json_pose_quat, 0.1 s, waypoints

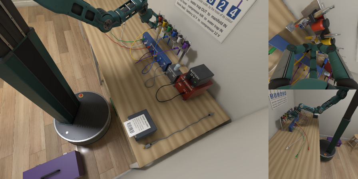R 570 491 946, 76 23 -60, 57 -68 46, 1, tips 0 -12 150, 3 2 146, -10 6 150. Base. Camera 441 -419 1432, 3 55 -84, 99 9 9
{"arm": {"position": [0.570, 0.491, 0.946], "rotation": [0.072, 0.803, 0.396, 0.439], "gripper": 0.001, "thumb": [0.000, -0.012, 0.150], "index": [0.003, 0.002, 0.146], "middle": [-0.010, 0.006, 0.150]}, "base": [0.000, 0.000, 0.000]}

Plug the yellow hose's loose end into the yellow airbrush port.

{"arm": {"position": [0.569, 0.489, 0.943], "rotation": [0.051, 0.759, 0.393, 0.517], "gripper": 0.024, "thumb": [0.000, -0.021, 0.152], "index": [0.017, 0.010, 0.152], "middle": [-0.017, 0.010, 0.152]}}
